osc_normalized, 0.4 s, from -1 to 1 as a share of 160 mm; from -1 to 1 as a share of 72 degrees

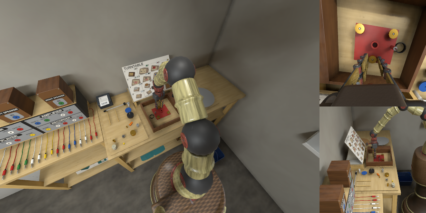R 618 -86 63, -1 0 -100, -23 97 1, 31. Base. Camera 47 160 899, 54 -24 -80, -41 -91 0

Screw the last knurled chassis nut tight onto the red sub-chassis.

[0.001, 0.001, -0.001, 0.006, -0.002, 0.625, 0.53, 0.000, 0.000, 0.000]
